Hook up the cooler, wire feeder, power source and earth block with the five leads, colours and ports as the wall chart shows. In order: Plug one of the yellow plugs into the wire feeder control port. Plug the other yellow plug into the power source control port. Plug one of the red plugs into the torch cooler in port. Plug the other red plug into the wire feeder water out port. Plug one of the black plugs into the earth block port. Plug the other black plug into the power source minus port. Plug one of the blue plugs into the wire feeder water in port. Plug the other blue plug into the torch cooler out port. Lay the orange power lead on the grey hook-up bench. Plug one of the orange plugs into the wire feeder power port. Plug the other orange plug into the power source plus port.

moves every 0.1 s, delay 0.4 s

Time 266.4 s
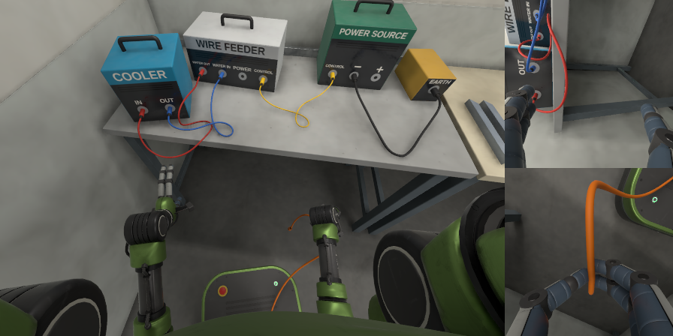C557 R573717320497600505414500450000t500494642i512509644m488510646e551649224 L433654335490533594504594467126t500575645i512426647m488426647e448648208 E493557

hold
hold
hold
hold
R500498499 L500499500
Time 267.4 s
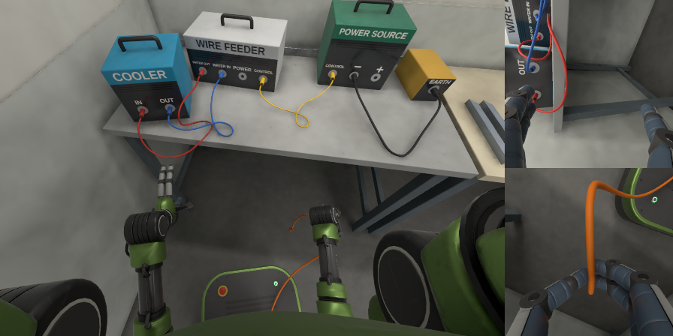C557 R573717320497600505414500450000t500494642i512509644m488510646e551649224 L433654335490533594504594467126t500575645i512426647m488426647e448648208 E493557

R500475500e500476500 L500475499e500476500
R500471500e499474499 L500471500e500475501
R500467500e499473499 L500467500e500475503
R500468500e499473499 L500468500e500474502
R500469500e499473499 L500470499e500474501
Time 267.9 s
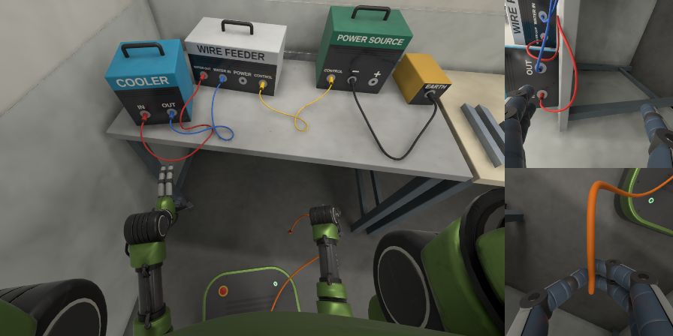C557 R573717320497600505414500450000t500494642i512509644m488510646e551649224 L433654335490533594504594467126t500575645i512426647m488426647e448648208 E493557

R500472500e499473499 L500473499e500474500
R500473500e500474499 L500473500e500474500
R500473499e500473499 L500473500e500474500
R500474499e500473499 L500474500e500473500
R500473500e500473499 L500474499e500473499
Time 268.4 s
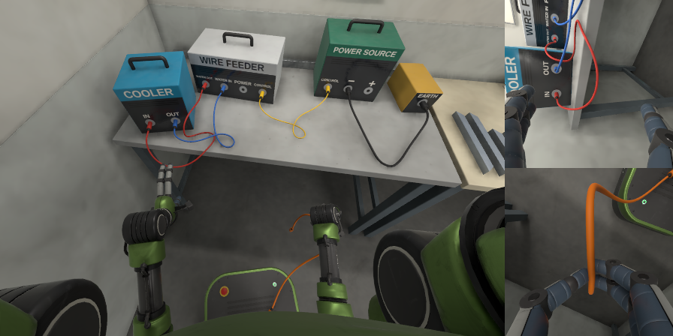C557 R573715320497600505414500450000t500494642i512509644m488510646e551649224 L433652335490533594504594467126t500575645i512426647m488426647e448648208 E493557

R500472500e500473500 L500473499e500473500
R500472500e500473500 L500473499e500473500
R500472500e500473499 L500472500e500473500
R500473500e500473500 L500473500e500473500
R500474500e500473500 L500474500e500473500
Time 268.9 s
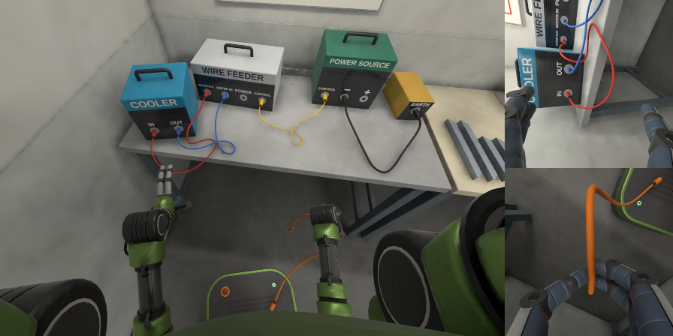C557 R573715320497600505414500450000t500494642i512509644m488510646e551649223 L433652335490533594504594467126t500575645i512426647m488426647e448648208 E493557

R500472499e499473499 L500473499e500473500
R500472499e499473499 L500473499e500473500
R500473499e499473499 L500473499e500473500
R500472500e500473500 L499473499e500473500
R500473500e500473500 L499473500e500473500
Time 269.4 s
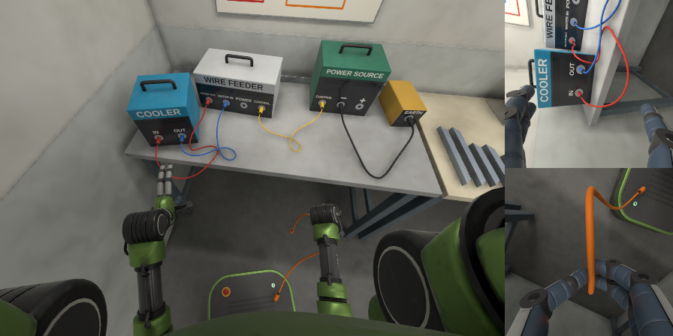C557 R573715320497600505414500450000t500494642i512509644m488510646e551650224 L433652335490533594504594467126t500575645i512426647m488426647e448649208 E493557

R500471500e500473500 L500472500e500473500
R500473500e500473500 L500473500e500473500
R500472500e500473499 L500472499e500473500
R500474499i500494498e500473499 L500474499e500473499
R500473499e500473499 L500473499e500473499
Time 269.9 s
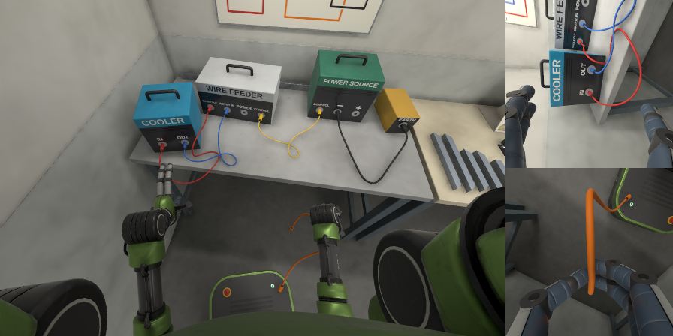C557 R573715320497600505414500450000t500494642i512509644m488510646e551650223 L433652335490533594504594467126t500575645i512426647m488426647e448649208 E493557

R500473499e500473499 L500473499e500473500
R500472500e500473500 L500473499e500473500
R500472500e500473500 L500472500e500473500
R500472500e500473500 L500473500e500473500
R500473499e500473500 L500473500e500473500
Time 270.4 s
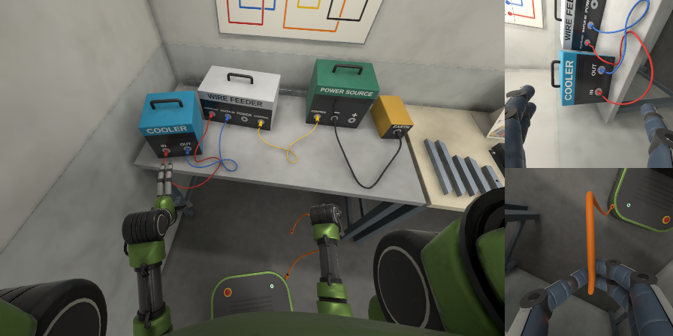C557 R573715320497600505414500450000t500494642i512509645m488510646e551649223 L433652335490533594504594467126t500575645i512426647m488426647e448648208 E493557

R500472499e500473499 L500473499e500473500
R500472499e500473499 L500473499e500473500
R500472500e500473500 L500472499e500473500
R499473500e500473500 L500473499e500473500
R499474500e500473500 L500474499e500473499
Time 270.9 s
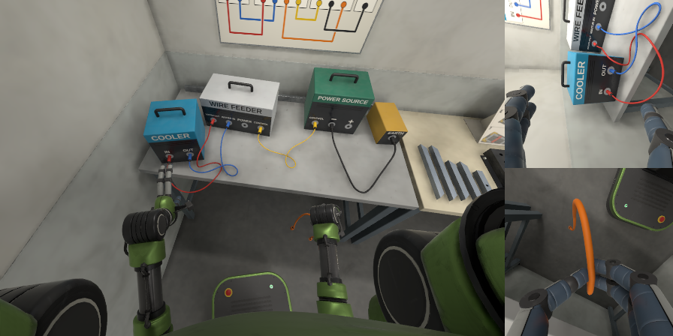C557 R573715320497600505414500450000t500494642i512509645m488510646e551649223 L433652335490533594504594467126t500575645i512426647m488426647e448648208 E493557

R500477499e500473500 L500478499e500473498
R500481499e499476500 L500482499e500475497
R500486499e499482500 L500486499e500481498
R500490499e499489500 L500490499e500488499
hold
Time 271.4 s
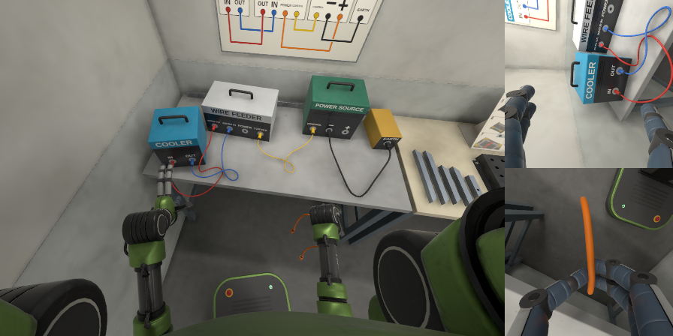C557 R573716320497600505414500450000t500494642i512509645m488510646e551649223 L433653335490533594504594467126t500575645i512426647m488426647e448648208 E493557

hold
hold
hold
hold
hold
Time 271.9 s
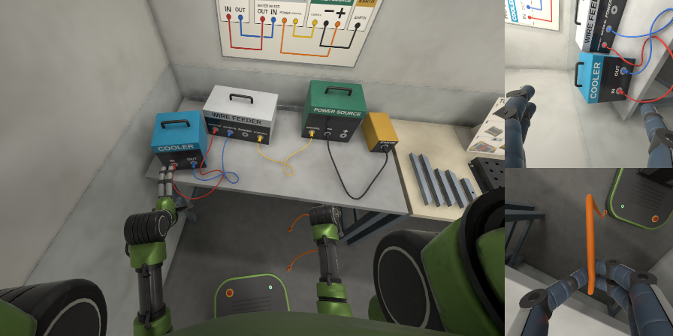C557 R573717320497600505414500450000t500494642i512509645m488510646e551649224 L433654335490533594504594467126t500575645i512426647m488426647e448648207 E493557

hold
hold
R500499500
hold
hold
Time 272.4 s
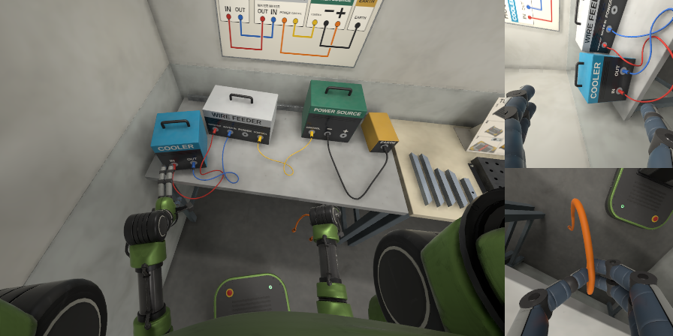C557 R573717320497600505414500450000t500494642i512509645m488510646e551649224 L433654335490533594504594467126t500575645i512426647m488426647e448648207 E493557

hold
hold
hold
hold
hold
